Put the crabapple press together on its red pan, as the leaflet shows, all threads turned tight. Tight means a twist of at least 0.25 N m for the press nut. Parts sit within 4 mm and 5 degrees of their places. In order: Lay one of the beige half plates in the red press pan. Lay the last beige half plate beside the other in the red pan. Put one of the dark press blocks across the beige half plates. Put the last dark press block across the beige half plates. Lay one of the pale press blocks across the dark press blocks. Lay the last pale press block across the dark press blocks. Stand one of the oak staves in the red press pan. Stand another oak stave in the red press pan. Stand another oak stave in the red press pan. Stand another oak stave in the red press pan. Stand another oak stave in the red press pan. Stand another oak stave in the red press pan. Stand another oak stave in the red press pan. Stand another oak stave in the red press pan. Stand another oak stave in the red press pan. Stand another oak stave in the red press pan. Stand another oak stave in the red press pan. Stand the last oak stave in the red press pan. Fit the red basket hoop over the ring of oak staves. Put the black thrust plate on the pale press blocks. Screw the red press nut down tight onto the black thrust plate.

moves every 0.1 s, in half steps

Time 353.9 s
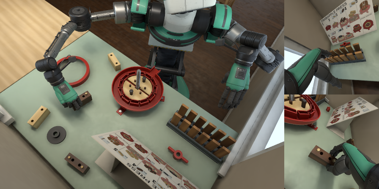C560 R436706353499600500567500426027t515525624i524567625m506567625r490540560l479540554e434669450 L590665345500600501525499597096t515512623i521394624m504394625r487393622l472396602e657670395

R604422481501496502500r500501497l500501498
R607420482501494502500e512474471
R605420483501494502500e517468463
R604422481500494500500r500501498l500501498e521464463
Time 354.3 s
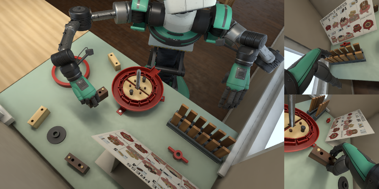C560 R459689349498600500570501428027t515525624i524567625m506567625r490541558l478541552e437663444 L591665345500600501525499597096t515512623i521394624m504394625r487393622l472396602e657669395

R607424482500492500500
R609426485500492500500
R614442496499494498500r499502499
R616460511499494498500
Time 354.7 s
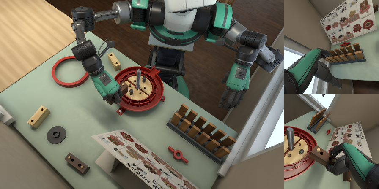C560 R483674346498600500573501432027t515525624i524567625m506567625r490542556l478542551e442657435 L591665345500600501525499597096t515512623i521394624m504394625r487393622l472396602e658669396

R611498536499494498500e504490495
R597536559501494497500e487506518
R577562569501494497500e477520531
R560568568501496497500e477522534
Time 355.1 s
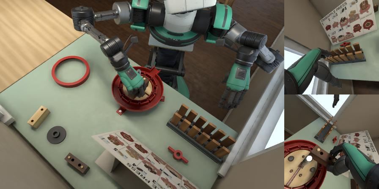C560 R504680356499600499576501436027t515525624i524567625m506567625r490543555l478542551e441657437 L591665345500600501525499597096t515512623i521394624m504394625r487393622l472396602e657669395

R538560549501498497500
R518544524
R507524507
R502510503
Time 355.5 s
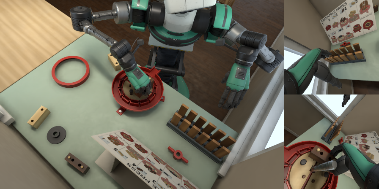C560 R510690363500600499577500436027t515525624i524567625m506567625r490543555l478542551e439661440 L591665345500600501525499597096t515512623i521394624m504394625r487393622l472396602e657669395

hold
hold
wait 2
Rt502516496
hold
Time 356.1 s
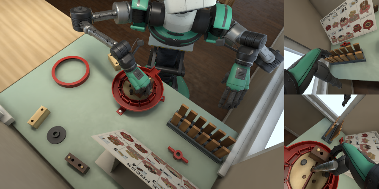C560 R510690363500600500577500436027t515525624i524567625m506567625r490543555l478542551e439661440 L591665345500600501525499597096t515512623i521394624m504394625r487393622l472396602e657669395

hold
R494506506502500496500
R489514509505498492500
R491516508503498493500
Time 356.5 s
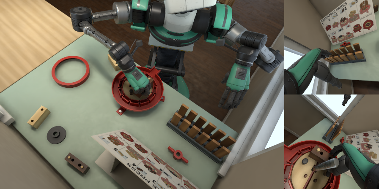C560 R509691364501600502577500436027t516525624i524567625m506567625r490543555l478542551e438662442 L591665345500600501525499597096t515512623i521394624m504394625r487393622l472396602e657669395

R495512503
R500514500
R502514499
R500512500
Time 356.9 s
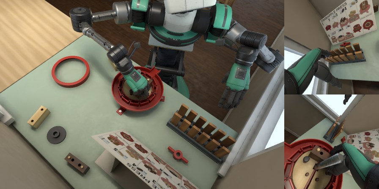C560 R509695364503600503578499437027t516525624i524567625m506567625r490543555l478542551e437663442 L591665345500600501525499597096t515512623i521394624m504394625r487393622l472396602e657669395

R500508500
R501504502
hold
hold
Rt501513497i499494498m500494498
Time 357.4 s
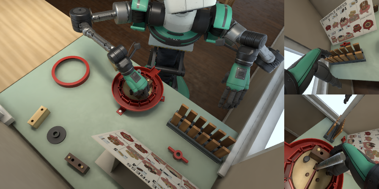C560 R509696364503600503578499437028t516525624i524568625m506567625r490543555l478542551e437664442 L591665345500600501525499597096t515512623i521394624m504394625r487393622l472396602e657669395

Rt500504499i500498499m500498499
Rt500499500i500501500m500501500
Rt500499500i500501500m500501500
R500502500500498500500t500498500i500502500m500502500
Rt500498500i500502500m500502500
R500500500500500500500t500495500i500505500m500506500r500499501l500499501
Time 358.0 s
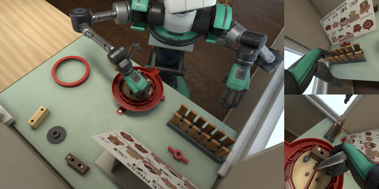C560 R509697364503600503578499438033t515522624i524570625m506570625r490543555l478542551e437664442 L591665345500600501525499597096t515512623i521394624m504394625r487393622l472396602e657669395

Ri500505500r500499502
Rt500498500r500498506l500499504
Rr500499504
R500494500r500499507l501499506
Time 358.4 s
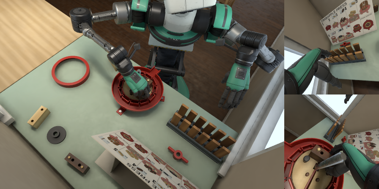C560 R509697364503600503578499437041t515519624i524575625m506575625r490541560l478540554e437664442 L591665345500600501525499597096t515512623i521394624m504394625r487393622l472396602e657669395

R500480500
R496464498500502500500t500497500i500503500m500503500r500499503l501499504
R477460479499508498500t500496500m500504500r500500502
R456466457498516497500i500503500r500500501e504488495
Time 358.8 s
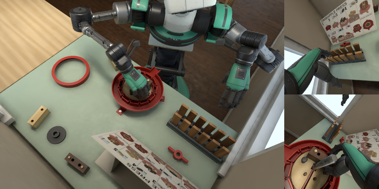C560 R507690362504600502576499435046t515517624i524577625m507577625r490540565l479539559e438662442 L591665345500600501525499597096t515512623i521394624m504394625r487393622l472396602e657669395

R434484433497528492500e502492499
R421504420496540490500
R413514416494550490500
R413516416491556489500
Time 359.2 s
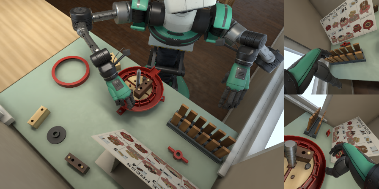C560 R491690346511599498555492417048t515515624i524579625m507579625r490540566l479539559e438662441 L591665345500600501525499597096t515512623i521394624m504394625r487393622l472396602e657669396

R413514416489560490500
R415514415487562491500e503502493
R417514415486562493500e507496486
R417514415484562494500
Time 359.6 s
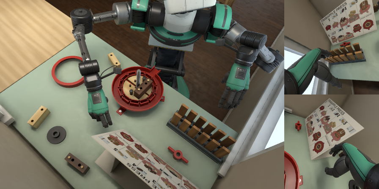C560 R472693327514598485513483402049t515515624i524579625m506579625r490540566l479539559e439663439 L591665345500600501525499597096t515512623i521394624m504394625r487393622l472396602e657670395

R417512415483562496500
R418516417485562498500
R417514415484558501500
R419514414484552501500e546500438
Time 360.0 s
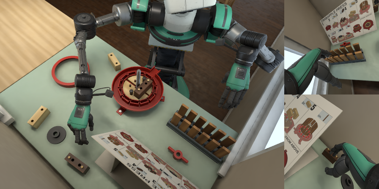C560 R454696309506595470470473409049t515515624i524579625m506579625r490540566l479539559e445664430 L591665345500600501525499597096t515512623i521394624m504394625r487393622l472396602e657669395

R423514416487546501500
R430512424488538503500
R453520449492522503500
R477522475497510502500
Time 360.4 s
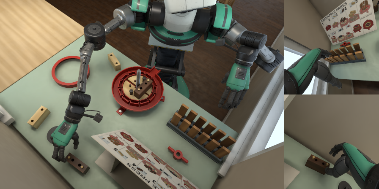C560 R440699294497593463448467421049t515515624i524579625m506579625r490540566l479539559e457666416 L591665345500600501525499597096t515512623i521394624m504394625r487393622l472396602e658669396

R489516490
hold
R502502499
hold
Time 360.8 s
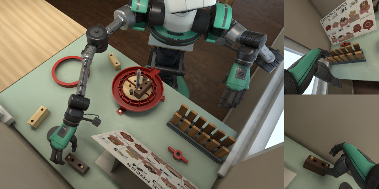C560 R438701292496592462446466423049t515515624i524579625m506579625r490540566l479539559e459667414 L591665345500600501525499597096t515512623i521394624m504394625r487393622l472396602e658669396

hold
hold
hold
R499518503
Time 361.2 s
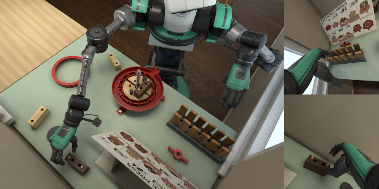C560 R438702292496592462446466423049t515515624i524579625m506579625r490540566l479539559e459667414 L591665345500600501525499597096t515512623i521394624m504394625r487393622l472396602e658669396

R499538503
R499546503
R500540500
R500532500
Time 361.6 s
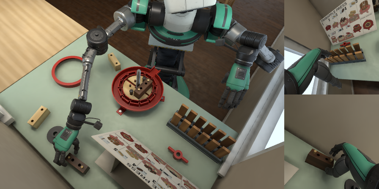C560 R438711292496592462446466423049t515515624i524579625m506579625r490540566l479539559e459671415 L591665345500600501525499597096t515512623i521394624m504394625r487393622l472396602e658669396

R501522502t500504500i500497500m500497500
R501512502t500506500i500495500m500495500
hold
Rt500504500i500495500m500495500
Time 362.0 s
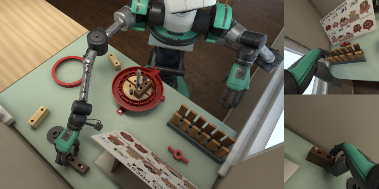C560 R438714292496592462446466423038t515520624i524574625m506574625r490540566l479539559e459672415 L591665345500600501525499597096t515512623i521394624m504394625r487393622l472396602e658669396

Rt500503500i500496500m500495500
Rt500503500i500496500m500495500
Rt500503500i500496500m500495500
Rt500499500i500498500m500495500
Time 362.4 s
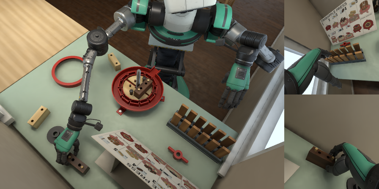C560 R438714292496592462446466423032t515522624i524570625m506569625r490540566l479539559e459672415 L591665345500600501525499597096t515512623i521394624m504394625r487393622l472396602e658669396

Rt500505499m500498499
Rt500513497i499496499m500497498r500500497l500500498
R501496502t501519495i499493498m499494497l501500497
R503482508498498501500t501516496r500500497
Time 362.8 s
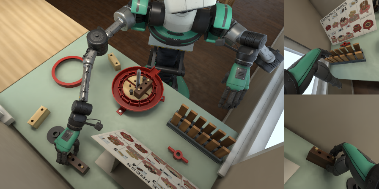C560 R438713292496592462447466423029t515525624i524569625m506568625r490540563l479539557e459672415 L591665345500600501525499597096t515512623i521394624m504394625r487393622l472396602e658669396

R505466518498494501500t501516496i499492498m500492497r500500497l501501497
R512456552500484500500m500492498e438472559
R522452583500470500500r500500497l500500498e416470592
R528452603500460500500r500501497l500500498e417480608
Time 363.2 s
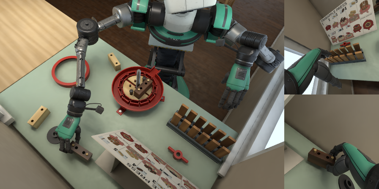C560 R442704305501592461460465416028t515525624i524569625m506567625r490540560l479540554e447667427 L591665345500600501525499597096t515512623i521394624m504394625r487393622l472396602e657669396

R531450608500452500500e431490608
R533452607503446501500t502516496r500501497l500501498e448494604
R536450605503442501500
R543454605502440499500
